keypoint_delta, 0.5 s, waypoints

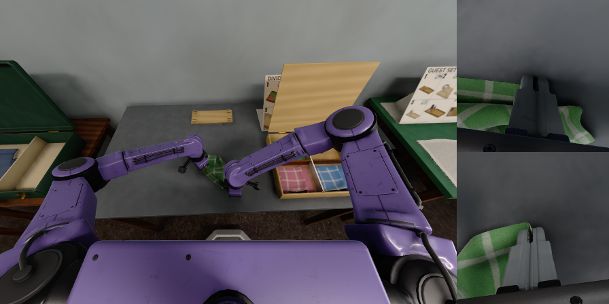R 27 696 226, 0 100 1, -4 1 -100, 4. L -138 696 345, 0 100 0, -68 0 73, 4. Base. Head 0 57. Camera 709, 0 84 54, 100 0 0

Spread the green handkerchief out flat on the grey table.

R504452506500498516500501525 L497469499510499507508499519 B500500500 E500500
